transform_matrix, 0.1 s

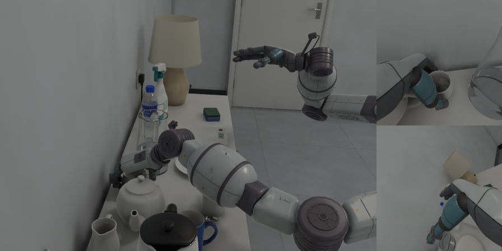R 696 -304 385, 91 40 -14, 40 -92 -2, 119, tips 21 -14 152, 30 130 154, 6 130 155. L 1050 -29 40, 7 -43 -90, -99 -17 0, 80, tips 21 -8 153, 30 -109 155, 5 -108 155. Camera 871 1136 765, 1 -91 -41, -100 -4 5
right matrix: 0.133 0.400 0.907 0.696 0.032 -0.916 0.399 -0.304 0.991 -0.024 -0.135 0.385; gripper: 0.119; thumb: 0.021 -0.014 0.152; index: 0.030 0.130 0.154; middle: 0.006 0.130 0.155
left matrix: 0.151 -0.986 0.074 1.050 -0.887 -0.169 -0.431 -0.029 0.437 -0.001 -0.899 0.040; gripper: 0.080; thumb: 0.021 -0.008 0.153; index: 0.030 -0.109 0.155; middle: 0.005 -0.108 0.155

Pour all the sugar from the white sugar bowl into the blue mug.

left matrix: 0.151 -0.986 0.076 1.047 -0.886 -0.169 -0.431 -0.034 0.438 -0.002 -0.899 0.060; gripper: 0.065; thumb: 0.023 -0.040 0.150; index: 0.029 -0.087 0.154; middle: 0.006 -0.096 0.153
